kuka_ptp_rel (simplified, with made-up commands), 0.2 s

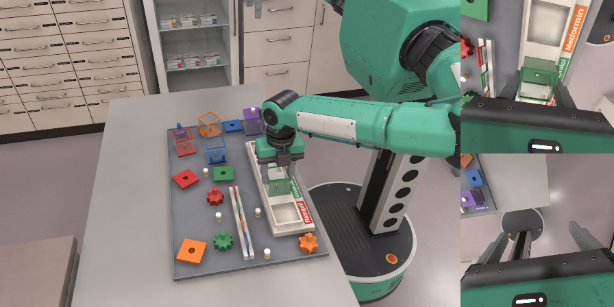R joints 123 61 -93 124 -62 102 -114, 416 -268 316, 0 0 -100, 0 -100 0, 110. L joints 112 58 -123 120 -87 72 146, 490 293 79, 1 0 -100, -100 3 -1, 55. Torso joints 664. Base. Camera 709 896 716, -12 -74 -66, -98 19 -3

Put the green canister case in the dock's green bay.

L: PTP_REL {A1 0.24, A2 0.11, A3 0.07, A4 0.28, A5 -0.15, A6 0.25, A7 0.30}
L: GRIP(46.3)
